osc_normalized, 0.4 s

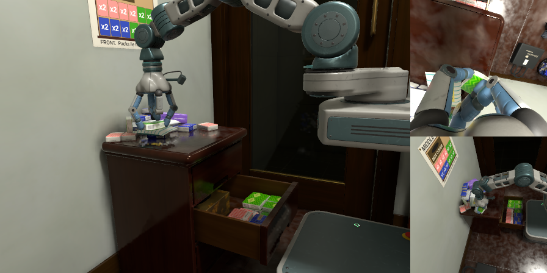R 648 175 638, 0 0 -100, 54 84 0, 58, tips 0 -27 158, -23 0 97, 0 50 158, 15 0 129. Base. Camera 45 853 793, 52 -83 -23, -85 -52 -4

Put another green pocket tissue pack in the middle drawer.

[-0.022, -0.013, -0.001, 0.000, 0.000, -0.014, 0.32, 0.000, 0.000, 0.000, 0.000, 0.000, 0.000, 0.000, 0.000, 0.000, 0.000, 0.000, 0.000, 0.000, 0.000, 0.000]
